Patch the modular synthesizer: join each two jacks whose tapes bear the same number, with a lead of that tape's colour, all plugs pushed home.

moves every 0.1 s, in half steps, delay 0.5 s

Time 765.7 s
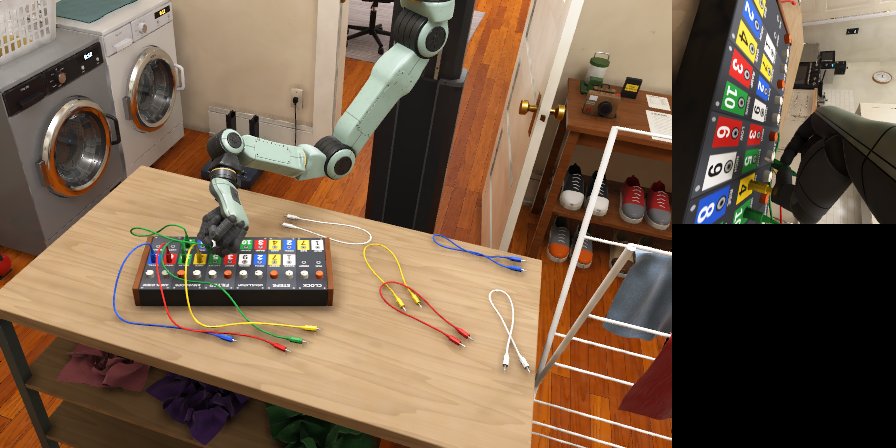C538 R439726513450565443575500434000t522543628i525565631m508554576r486552567e509716608

R504508505467500526500
R504510505466500524500
R504510505470500523500
R504510505482500514500
R503510501
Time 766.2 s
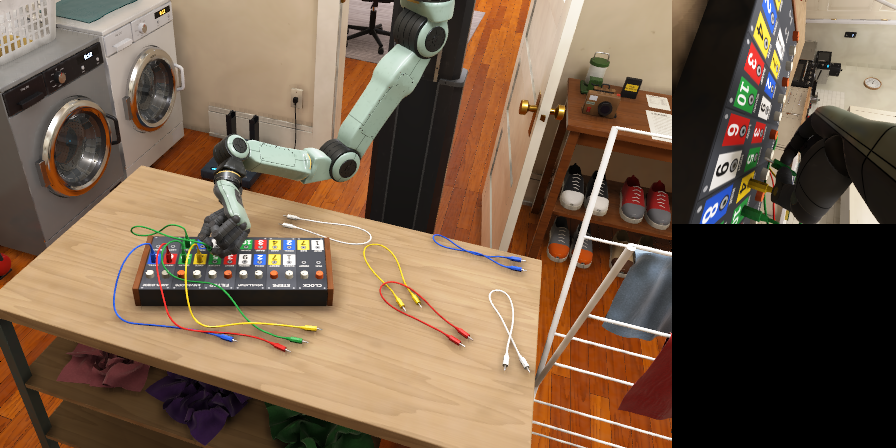C538 R439726513444551435575499434000t522543628i525565631m508554576r486552567e513720612

R500508500498500501500
R500510500
R500510500
R500508500
hold
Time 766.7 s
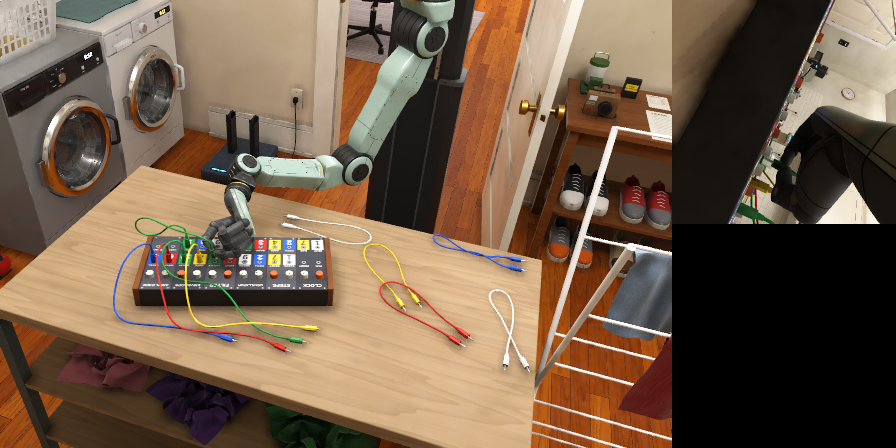C538 R440727514437524426575496434000t522543628i525565631m508554576r486552567e523727620

hold
R503506503
R505508507
R503514507
R501520504
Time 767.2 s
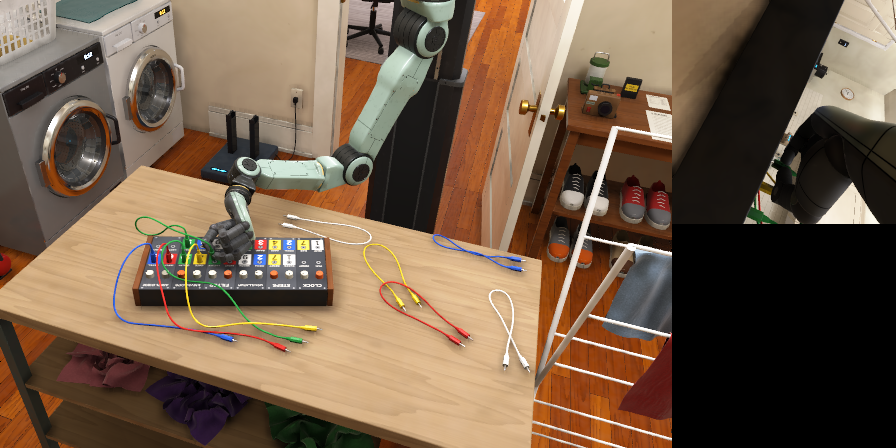C538 R439729514437524426575496434000t522543628i525565631m508554576r486552567e523728620

R501522502
R501524504
R501528502
R498526501
R498522501502500499500
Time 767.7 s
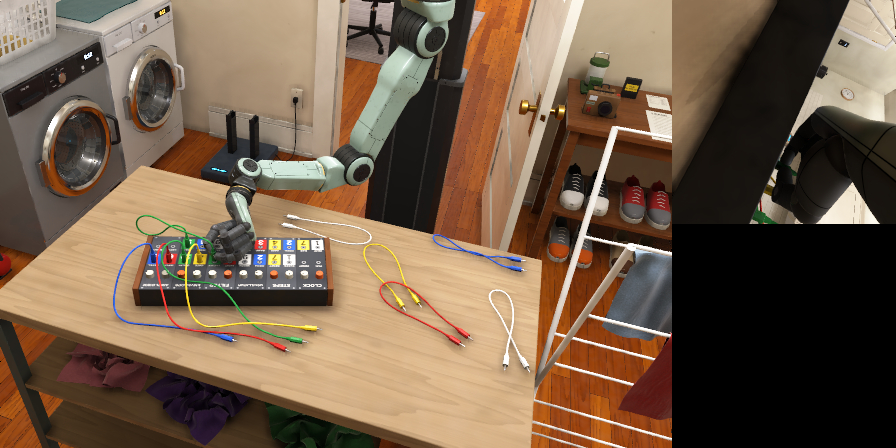C538 R440731515437524426575496434000t521543628i525565631m508554576r486552567e524728620

hold
hold
hold
hold
hold
